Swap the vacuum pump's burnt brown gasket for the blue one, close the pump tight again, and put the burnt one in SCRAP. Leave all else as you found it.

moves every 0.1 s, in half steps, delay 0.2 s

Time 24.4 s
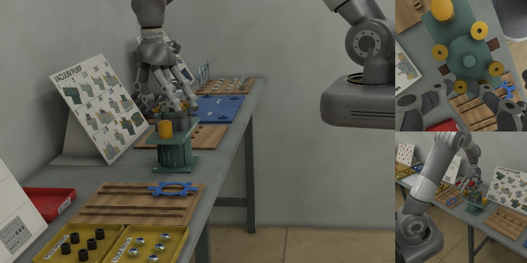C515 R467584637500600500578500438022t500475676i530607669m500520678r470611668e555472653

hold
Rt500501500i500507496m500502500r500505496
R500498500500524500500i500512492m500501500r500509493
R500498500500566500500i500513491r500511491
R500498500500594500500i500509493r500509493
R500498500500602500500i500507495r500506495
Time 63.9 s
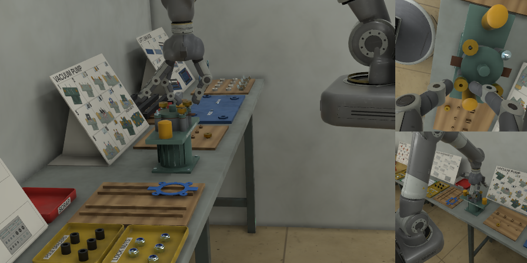C515 R487583650500600500401500513026t500474676i530623659m500524678r470623658e569461638

R501500502500602500500
R500502500500602500500
R500502500502600499500r500504496
R500502500500600500500
R500500500501602502500
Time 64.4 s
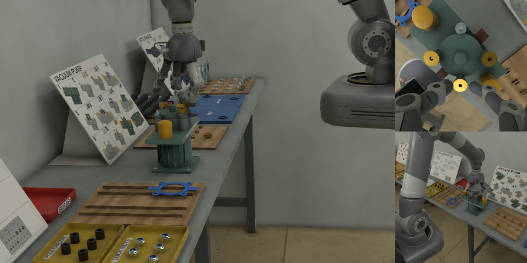C515 R487584651500600500457501590026t500474676i530622659m500524678r470622659e568460634

R502500499500602500500
R502502499500600500500
R500502500502600499500
R502502499502602499500
R502502499500602500500
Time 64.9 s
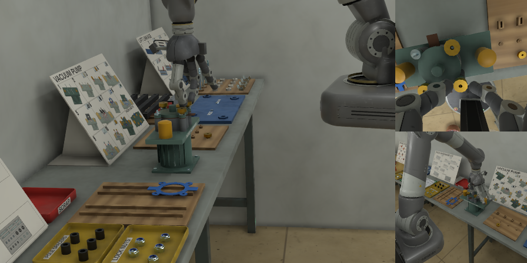C515 R487584650500600499552500586026t500474676i530622659m500524678r470622659e567461630

R500502500500602500500t500503500i500502498m500496500r500503498
R500502500500602500500t500501500m500495500
R502502499500598500500t500501500m500495500
R502500499502566499500t500499500m500494500
R500500500502524499500t500502499m500497499
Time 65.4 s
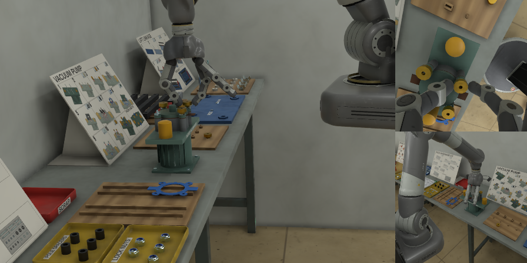C515 R487584650500600500600500503023t500475676i530622660m500521678r470623658e566461624

Rt500505499i500500499m500495498r500495505
Ri500498502r500493506
R500498500500496500500t500505499i500497503m500495498r500493506
R500498500500464500500i500498501r500494505
R501500502500422500500i500498501r500494505
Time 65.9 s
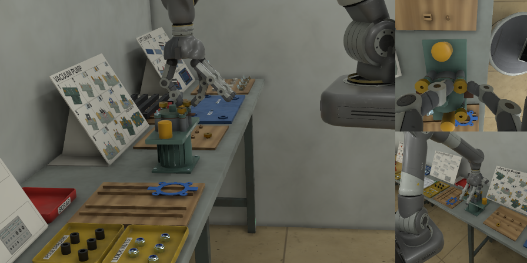C515 R487585650500600500596500474021t500475676i530618663m500520678r470621660e565462622

R501500502500402500500i500498502
R501500502498398501500i500494504r500499501
R500500500498398501500
R500498500500398500500i500497502
R500498500500398500500i500497502
